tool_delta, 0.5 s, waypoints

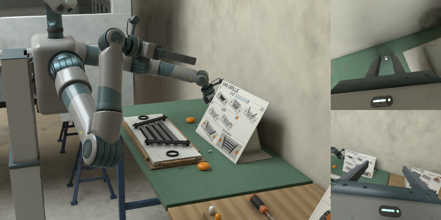R 54 303 1472, 86 29 43, 46 -5 -89, 128. L 309 798 2259, 46 88 6, 13 0 -99, 38. Base. Camera 816, 0 32 95, 100 1 0

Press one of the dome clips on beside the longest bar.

R500500500500500500500 L494500512500500500469 B500500500
